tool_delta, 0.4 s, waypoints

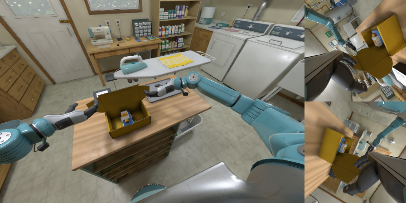R -3 370 454, -69 37 62, -67 0 -74, 70, tips 15 4 124, 21 89 125, 4 89 125. L -290 327 298, -11 21 97, -99 -1 -11, 70, tips 15 -4 125, 21 -90 126, 4 -89 125. Base. Head -20 46. Camera 556, 0 72 69, 100 0 0

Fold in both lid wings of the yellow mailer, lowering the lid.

R500500506500500500501t500500500i500500500m500500500 L545514546505520501501t500500500i500500500m500499500 B500500500
